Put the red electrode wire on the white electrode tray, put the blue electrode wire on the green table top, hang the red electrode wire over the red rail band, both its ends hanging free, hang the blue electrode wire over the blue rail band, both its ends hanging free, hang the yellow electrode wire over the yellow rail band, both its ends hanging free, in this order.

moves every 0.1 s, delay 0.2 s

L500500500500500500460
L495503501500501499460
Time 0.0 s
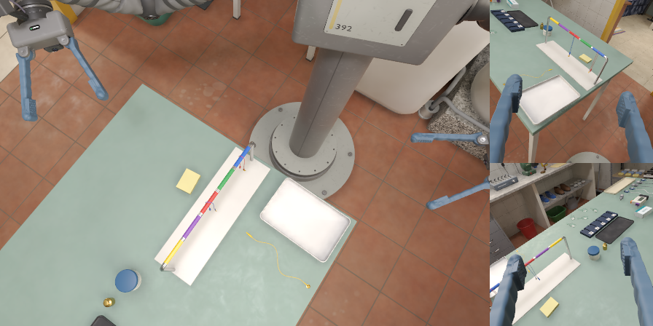C573 R420652321530534411405505470124e439692420 L591674299408537490486492599124e709683355

L486508502500503499460
L471515504500506497500
L456523505499509496460
L445529507499511494460e464521447
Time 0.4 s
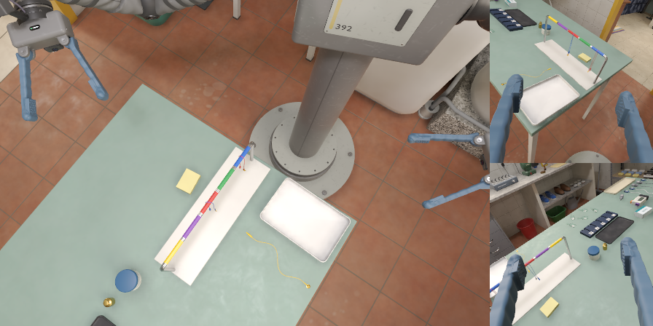C573 R420652321530534411405505470124e439692420 L589675299408538492488492599113e709682354

L438533509499513494460
L435535510498514493460
L433536510498514493461
L433536510497514493500
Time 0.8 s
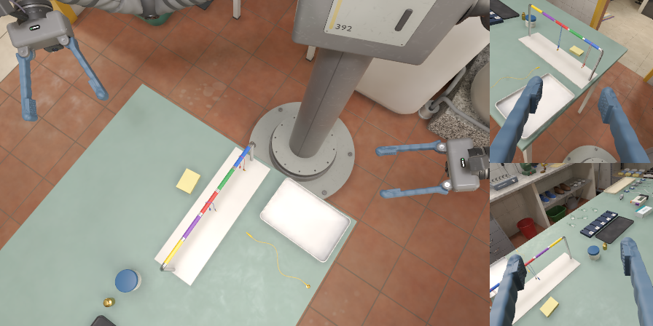C573 R420652321530534411405505470124e439692420 L572684301410543502499493600063e700687340

L433536510497514493500
L433536510496514494500
L433537510496514494500
L434538511495513494500
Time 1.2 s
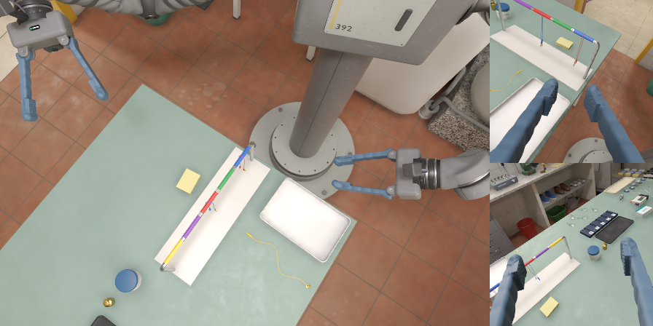C573 R420652321530534411405505470124e439692420 L551695303414549515514495599036e681696324

L435539511495512495500e434512478
L438541512496510496500e438514486
L441542514497508497500
L450539513498505498500
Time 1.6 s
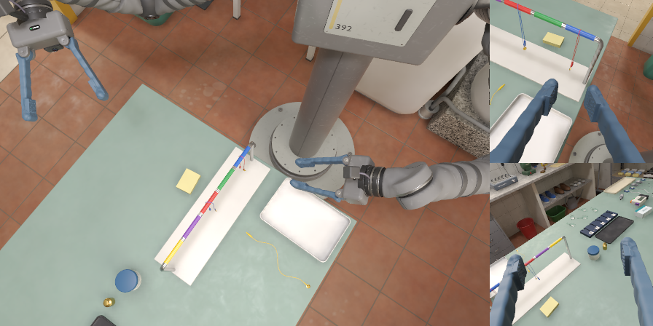C573 R420652321530534411405505470124e439692420 L531707306420555525528498596036e661699314

L461532512
L475522508
L486513505499500500500
hold
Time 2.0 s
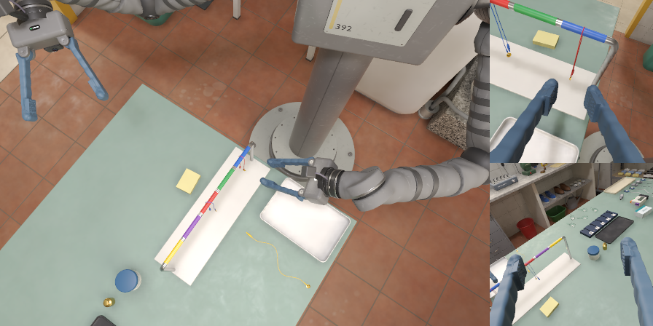C573 R420652321530534411405505470124e439692420 L516718310423557528534499594036e645703312

hold
hold
hold
L494503502500500500484
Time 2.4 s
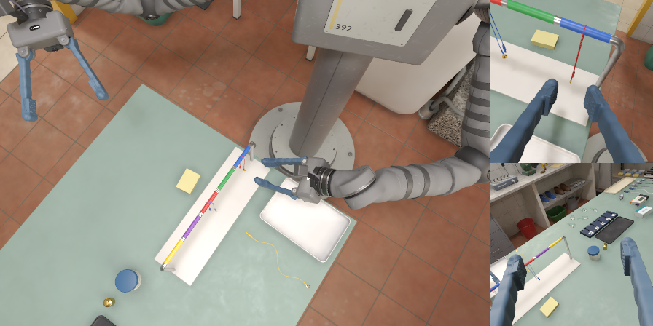C573 R420652321530534411405505470124e439692420 L513721311423557528534500594036e642705313

L487507505500501500500
L480511508500502500500
L477512509500502500500
L476512510500502500500
L479511509500502500500
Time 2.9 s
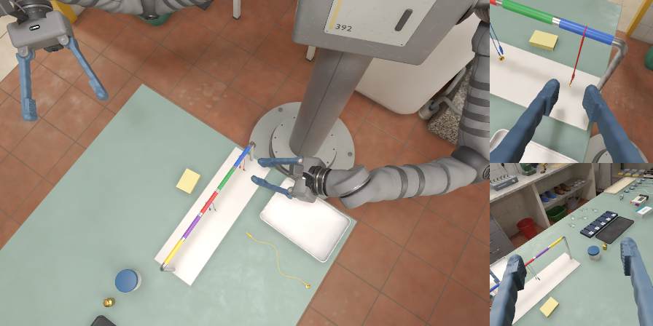C573 R420652321530534411405505470124e439692420 L510722312423557529535500594023e639705313

L485507506
L492504503
hold
L499501501500500500480
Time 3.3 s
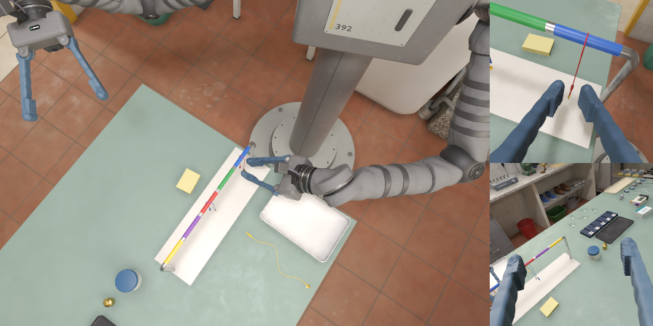C573 R420652321530534411405505470124e439692420 L504726315424557531537500593020e633706313

hold
L500500500
hold
hold
